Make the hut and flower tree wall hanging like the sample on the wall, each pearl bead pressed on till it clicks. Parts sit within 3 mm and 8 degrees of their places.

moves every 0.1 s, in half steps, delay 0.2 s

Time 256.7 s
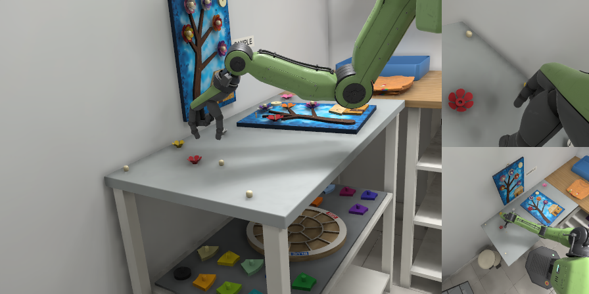C519 R481586514500600500409500541030t515515625i515578626m506543574r490540567e575560504

B500500522
R501500501
hold
hold
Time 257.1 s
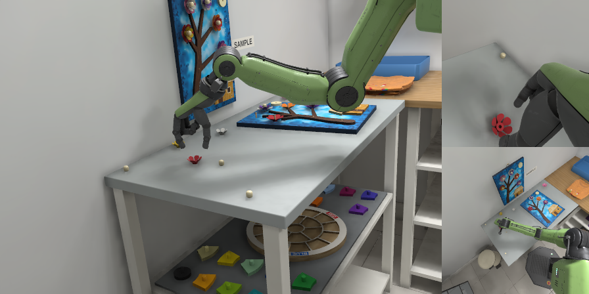C519 R474586500500600500405500531030t515515625i515578626m506543574r490540567e568560498

hold
hold
R499516499500498500500
R497532500
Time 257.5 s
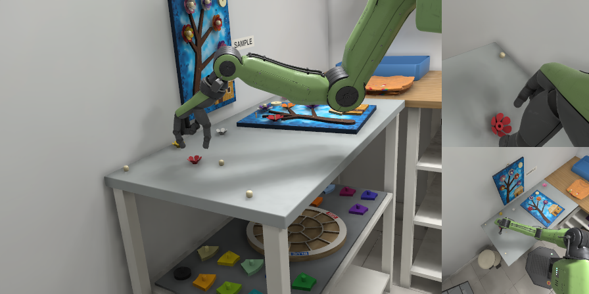C519 R474586500500600500405500532030t515515625i515578626m506543574r490540567e568560498

R499538499500498500500
R499532499500498500500
R500524500500498500500
R500516500
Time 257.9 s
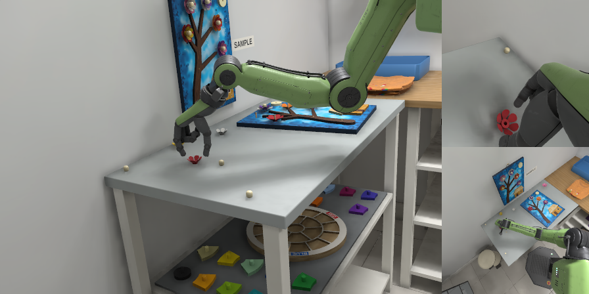C519 R474592500500600500405500530030t515515625i515578626m506543574r490540567e569560497

hold
R500502500
Rt500505500i500495500
Ri500494500
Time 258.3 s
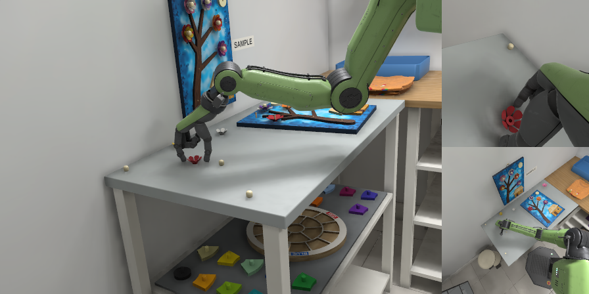C519 R474595500500600500404500530030t515515625i515578626m506543574r490540567e569561497

Rt500505500i500494500
Rt500505500i500494500
Rt500504500i500494500
Rt500505500i500493500
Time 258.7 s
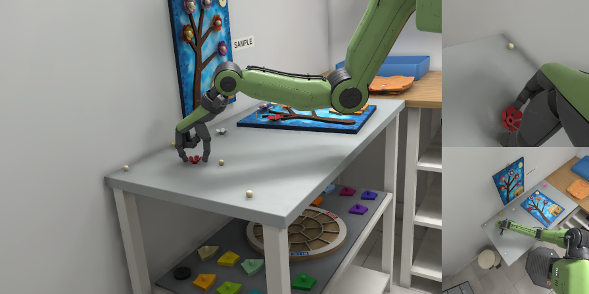C519 R474595500500600500404500530022t515520625i515572626m506543574r490540567e570561497

Rt500502500i500496500
Rt500502499i500497499r500500499
Rm500500499r500500498
Rm500500498
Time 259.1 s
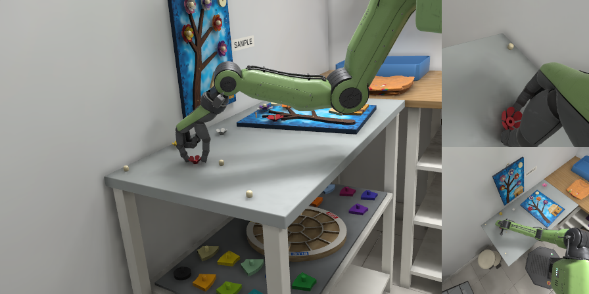C519 R474595500500600500404500530018t515522625i515568626m507543574r490540566e570561497

Rr500500498
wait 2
R500488500
R496472499
R484448493
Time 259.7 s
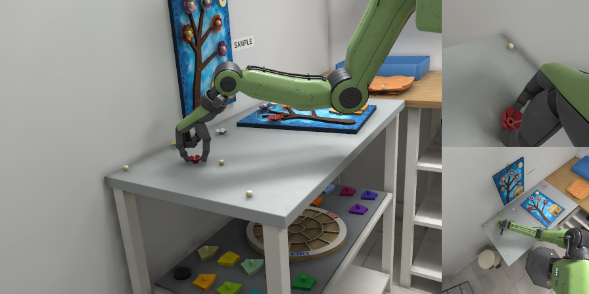C519 R474595500500600500404500530018t515522624i515567625m507543572r490540564e570561497

R470434488500498500500
R448436479500494500500
R437450473500490500500
R456472480500492500500
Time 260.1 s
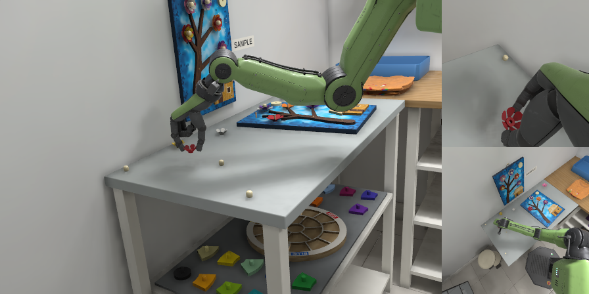C519 R471586499500600500404500529017t515523624i515567625m507543572r490540564e564559497

hold
hold
R501500501t500503500m500500499
hold
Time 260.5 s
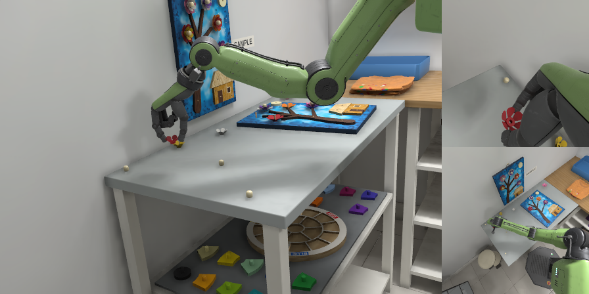C519 R462579495500600500403500524017t515523624i515567625m507543572r490540564e555554493

B500500495
Rt500502500 B500500485
B500500472
B500500461
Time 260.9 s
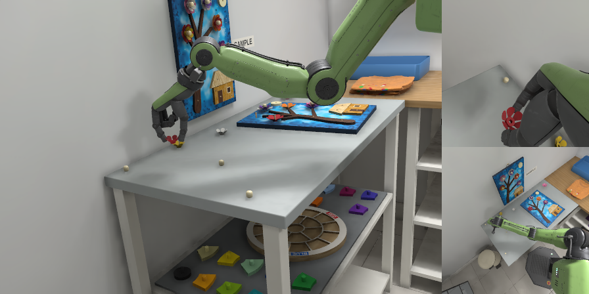C519 R462579496500600500403500525017t515523624i515567625m507544571r490540564e555554493

R502500501 B500500451
R502500501 B500500443
B500500436
R502498501 B500500430
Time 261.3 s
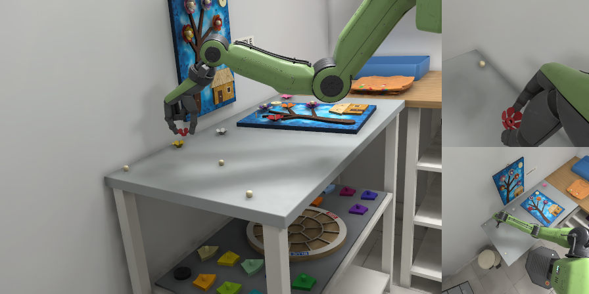C519 R469579513500600500406500535017t515523624i515567625m507544571r490540564e562554500

B500500425
R502500501 B500500422
B500500419
R500500500500500500500t500503500i500497500 B500500419
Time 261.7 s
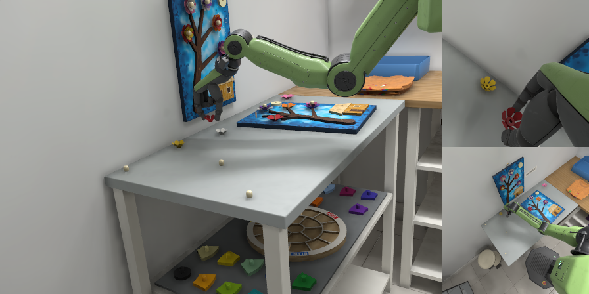C519 R484579538500600500414500551017t515523624i515567625m507544571r490540564e575554511

B500500421
B500500424
B500500428
Ri501497499 B500500436
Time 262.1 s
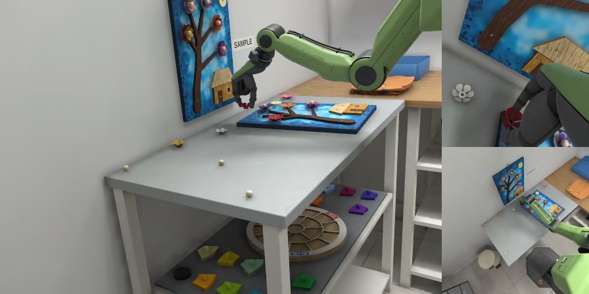C519 R515579571500600500430500572016t515524625i515567626m507543571r490540564e594554520

Rt500502499 B500500443
B500500452
B500500462
R498500500 B500500473
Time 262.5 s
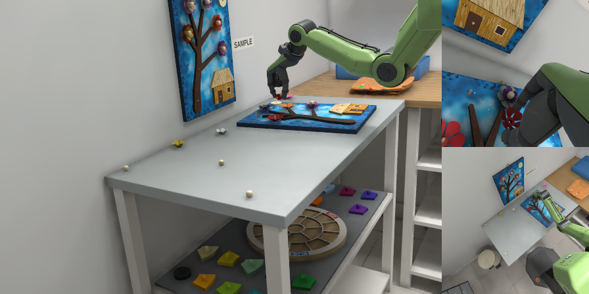C519 R543579589500600500446500584016t515524625i515566625m507543571r490540564e610554524

B500500484
R496498498
hold
R500500500
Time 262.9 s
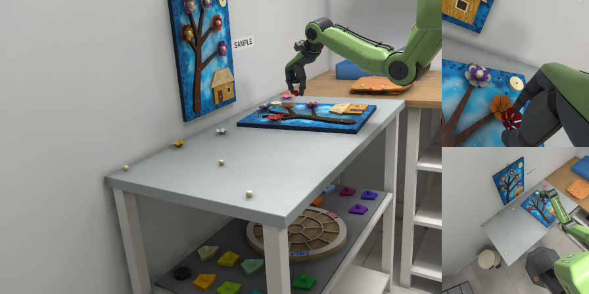C519 R556579595500600500453500588016t515523624i515566625m507543571r490540564e617554525

hold
hold
hold
R483514535500502500500
R469524567500502502500
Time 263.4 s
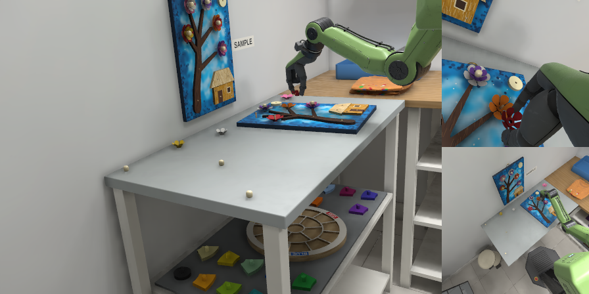C519 R556579595500600500453500588016t515523624i515566625m507543571r490540564e617554525

R476518554502502502500
R492508521
hold
hold
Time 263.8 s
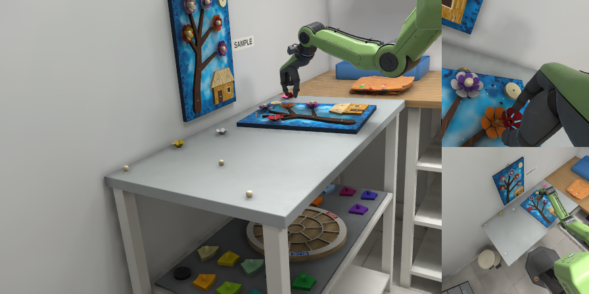C519 R552583605499600500454500589016t515523624i515566625m507543571r490540564e613549530

hold
Rt501503500
hold
R500500500
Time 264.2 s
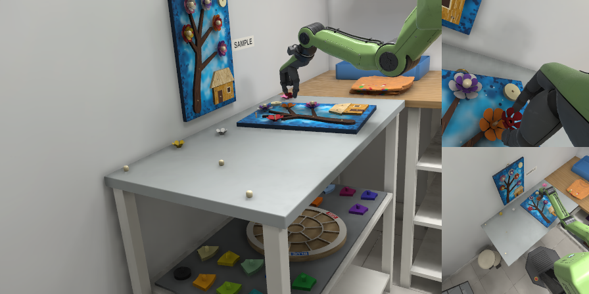C519 R552582605499600501454499589016t515523624i515566625m507543571r490540564e613549530

hold
R500500502
hold
R500500500
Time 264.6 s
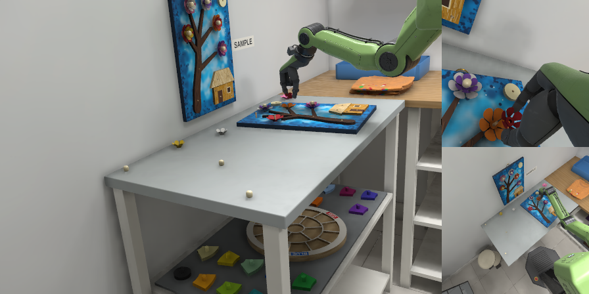C519 R552583605499600501454499589016t515524625i515566625m507543571r490540564e613549530

R494506496500498500500
R485514491500494500500
R483516489500494498500
R490514495500496498500
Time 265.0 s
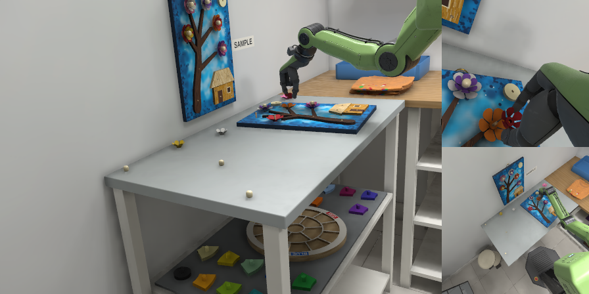C519 R552583605499600501454499589016t516524625i515566625m507543571r490540564e613549530

R496508498500498500500
hold
hold
hold
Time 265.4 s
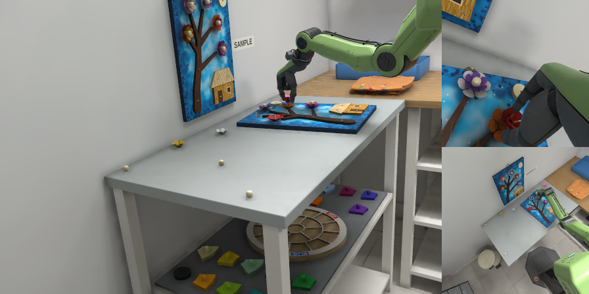C519 R550586604500600500451499587015t516524625i515566625m507543571r490540564e611549529

hold
hold
R500500498
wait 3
R500502500
R500510500e500510500
R500514500e500516500
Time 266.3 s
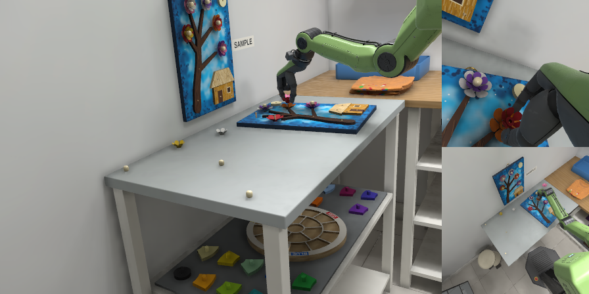C519 R550586603499600500451499587015t516524625i515566625m507543571r490540564e611549529

R500512500e500514500
hold
hold
hold
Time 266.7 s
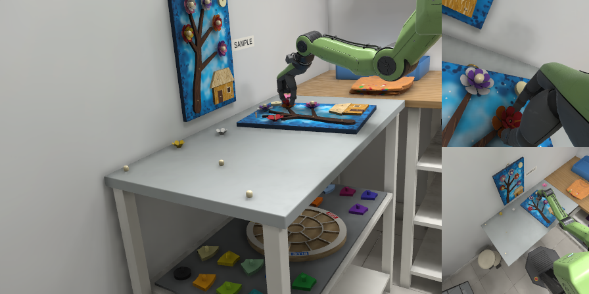C519 R550589603499600500451499587015t516524624i515566625m507543571r490540564e611551529

Ri500499500
Rt500501500
Rt500499500i500501500
Rt500498500i500501500
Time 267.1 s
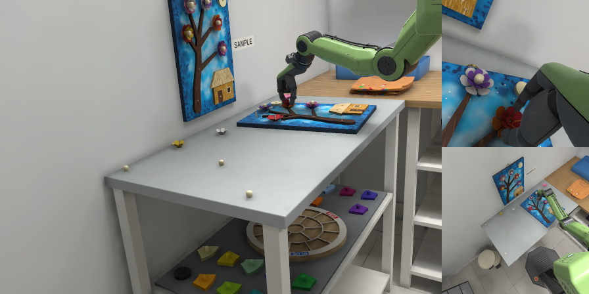C519 R550588603499600500451499587015t516524624i515566625m507543571r490540564e611551529

Rt500497500i500503500
Rt500496500i500504500
Rt500492500i500510500m500500501r500500501
Rt500494500m500500502
Rm500500503r500500502
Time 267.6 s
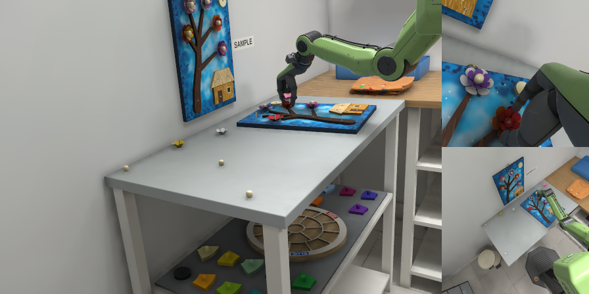C519 R550588603499600500451499587020t515521625i515569626m507543571r490540564e611551529

hold
hold
R500488500
R500472498
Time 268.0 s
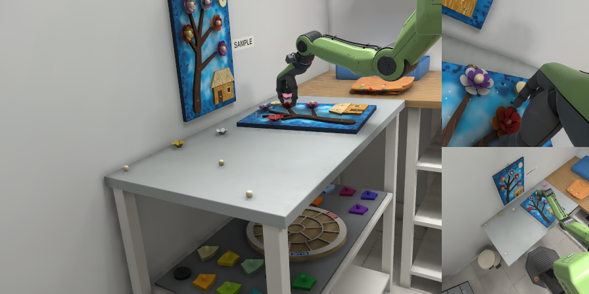C519 R550588604499600500451499587030t515515625i515578626m507543574r490540566e611551529

R496462480500496500500
R490462455500490498500t500503500i500498500
R487476431500484498500t500507500i500495500
R486494419500480498500
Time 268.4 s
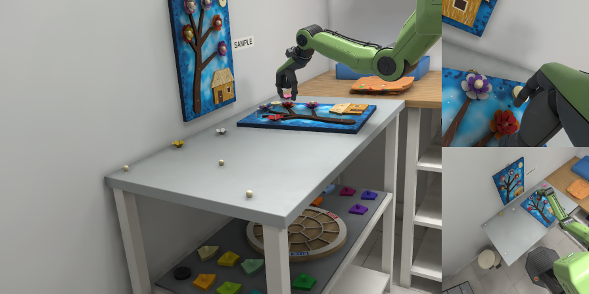C519 R549583601500600500449499586030t515515625i515578626m507543574r490540566e611551529

R487506413498478498500t500505500i500495500
R491510412498478498500t500504500i500495500
R497510412500478500500t500502500i500498500
R501510412500480500500t500502499i500498499m500500499r500500499
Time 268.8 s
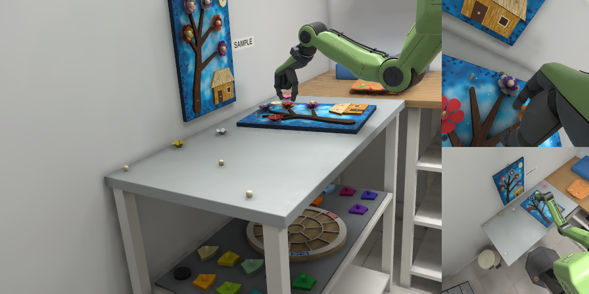C519 R547581584501600500437500578020t515522625i515572626m507543574r490540566e612557519

R503510411498480500500t500501500i500499500m499500500r500500501
R507510413498482500500t500502500i500497500m500500499r500500499
R505508439498486502500m500500499
R502502472t499500500i499499500m500500501r500500501
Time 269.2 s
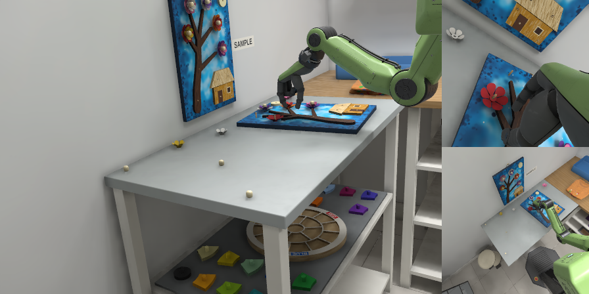C519 R547583565500600500426500568016t516525624i516569625m506543574r490540566e614564506

Rt499500500r500500501
hold
R498500502500500500500
R500500500
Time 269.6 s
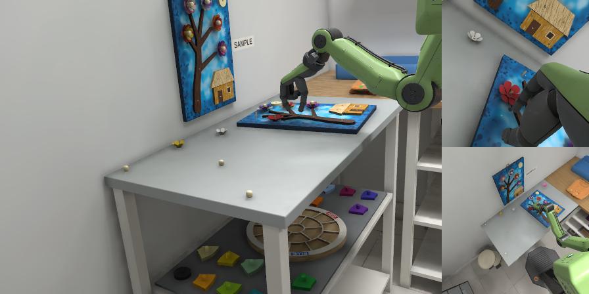C519 R548584560500600500423500564015t515525624i515568625m506543574r490540566e615566499

B500500501
B500500508
B500500521
R498500500 B500500536
B500500548
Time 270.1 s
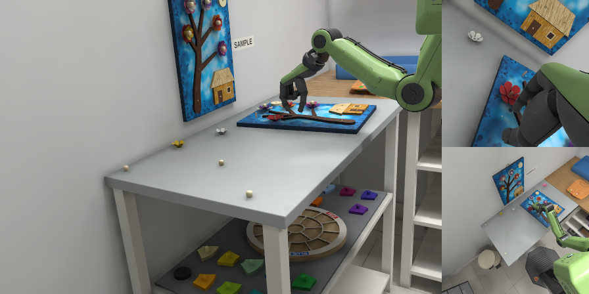C519 R548584559500600500423500564015t515525624i515568625m506543574r490540566e614566499

R496500498 B500500557
B500500565
B500500571
B500500576
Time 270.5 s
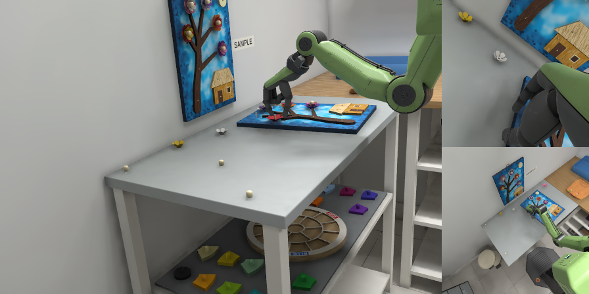C519 R532584548500600500415500553015t515525624i515568625m506543574r490540566e606566497

B500500578
B500500577
B500500573
B500500567
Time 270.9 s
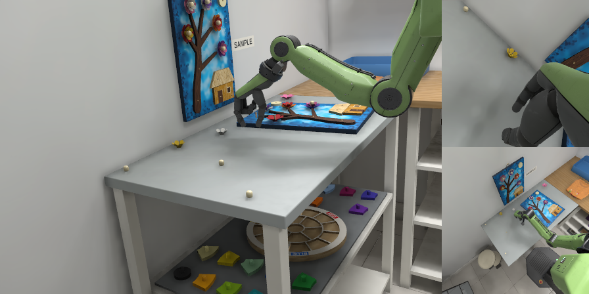C519 R510584526500600500406500533015t515525624i515568625m506543574r490540566e594566493

B500500559
B500500550
B500500538
B500500525
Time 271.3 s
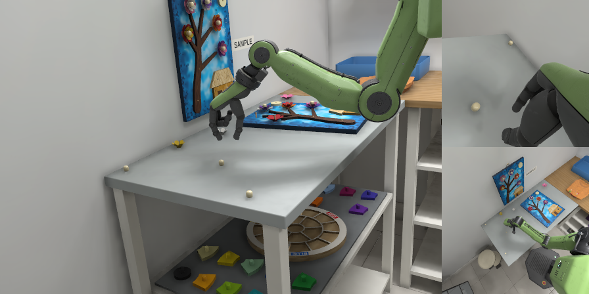C519 R495584502500600500401500514015t515525624i515568625m506543574r490540566e584566486

R502500501 B500500511
hold
R502500501
hold
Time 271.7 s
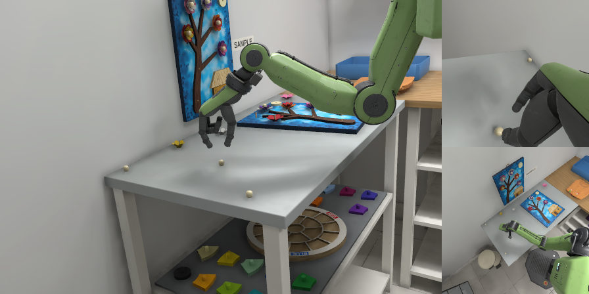C519 R490584491500600500400500506015t515525624i515568625m506543574r490540566e580566483

hold
R502526501500502500500
R502552504
R502552504500502500500
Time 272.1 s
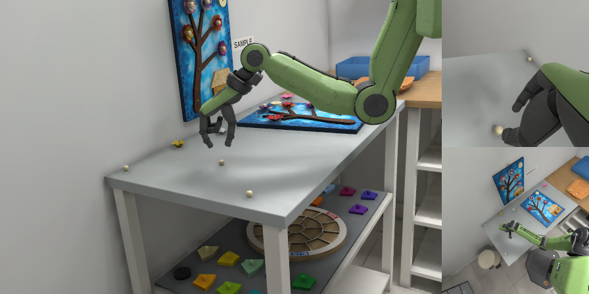C519 R490584492500600500400500506015t515525624i515568625m506543574r490540566e580566483

R502538501
R500524500
R500516500
hold
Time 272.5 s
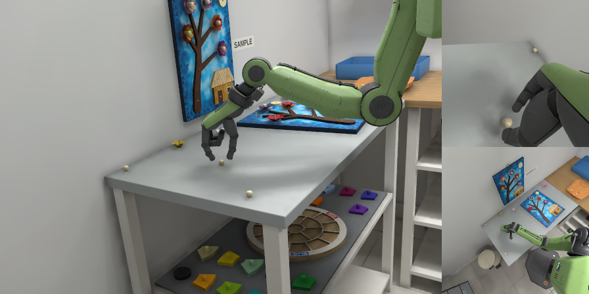C519 R491594492500600500400500507015t515525624i515568625m506543574r490540566e584567483

hold
R500500500
Rt500505500i500495500
hold
Rt500505500i500494500
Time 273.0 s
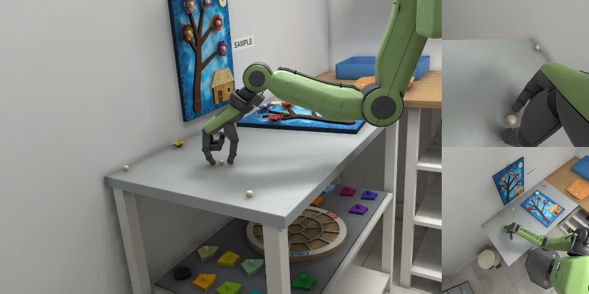C519 R491596492500600500400500507015t515525624i515568625m506543574r490540566e585567483

Rt500505500i501494500
Rt500504500i501494500
Rt500505500i501494500
Rt500505500i500494500
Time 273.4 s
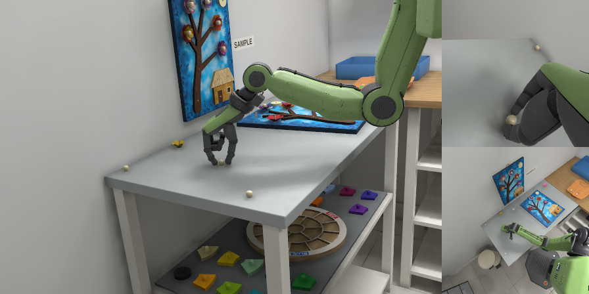C519 R491596492500600500400500507006t515531624i515562626m506543574r490540566e585567483

Rt500503499i500496499m500500499
Rm500500498r500500498
Rm500500497r500500497
Rm500500497
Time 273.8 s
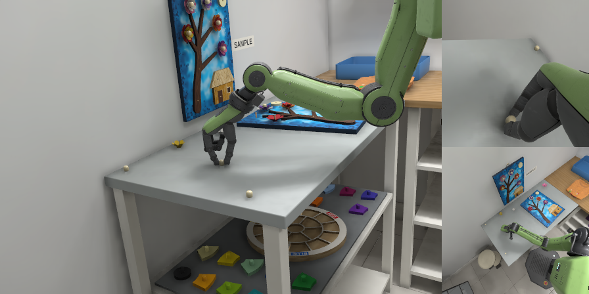C519 R491596492500600500400500507002t515534625i516558627m506543574r490540566e585567483

Rr500501498
hold
R500494500
R500484500
R494466510500502500500
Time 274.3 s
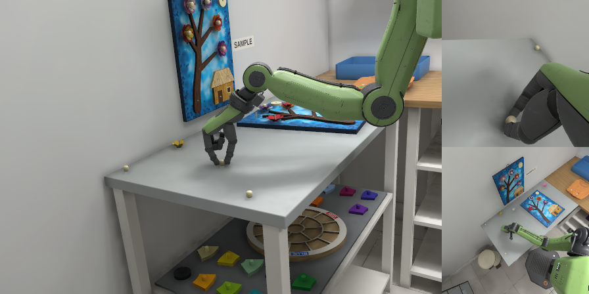C519 R491596492500600500400500507002t515533624i516558626m506544571r490541563e585567483

R481450526501506498500
R465448544501514498500
R454462561501520498500
R451474573500522500500
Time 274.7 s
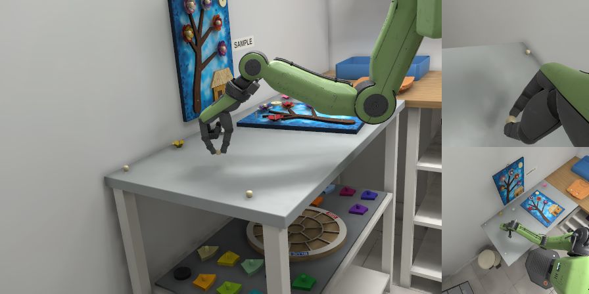C519 R488588496500600500401500510002t515533624i516558626m506544571r490541562e581566485

R453478579500524500500
R457476579500526500500
R460474581499526502500
R471478565501520503500
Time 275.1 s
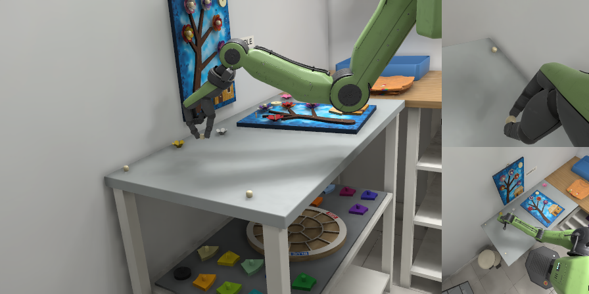C519 R478582511501600500404501527002t515533624i516558626m506544571r490541562e570560495

R487488532
R499496509
hold
hold
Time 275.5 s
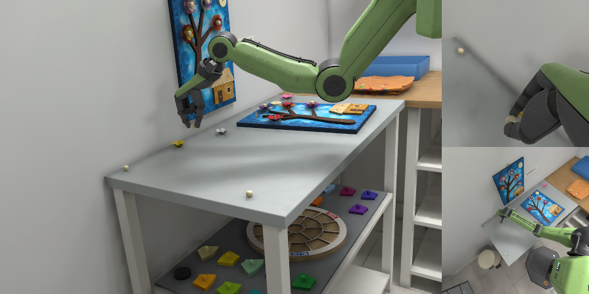C519 R473579521500600500407500538002t515533624i516558626m506544571r490541562e564555503

B500500497
B500500488
B500500474
B500500460
